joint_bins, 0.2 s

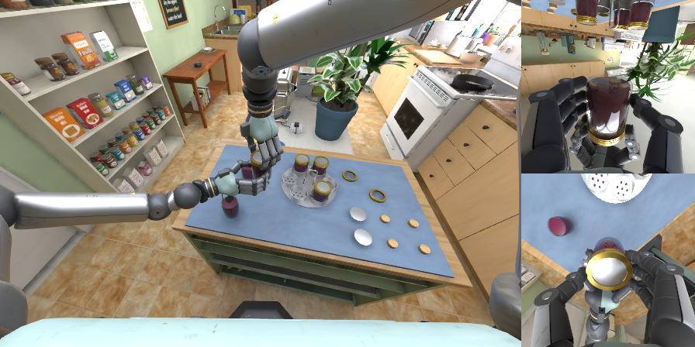R joints 139 -1 -131 92 -47 47 -36, 530 5 1182, 0 -1 -100, -78 -63 0, 61, tips 0 -38 145, 23 33 146, 0 41 146, -23 32 147. L joints 77 56 -117 119 28 4 -25, 526 10 1118, 44 -90 -1, 90 44 1, 60, tips 0 40 145, 23 -38 146, 0 -38 146, -23 -38 147. Torso joints 818. Base. Camera 135 3 1542, 67 1 -74, 1 -100 0

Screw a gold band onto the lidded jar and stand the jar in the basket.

122 130 135 125 115 125 165 93 128 128 128 128 128 128 128 128 128 128 128 128 128 128 128 128 128 128 128 91 128 128 128 128 128 128 128 128 128 128 128 128 128 128 128 128
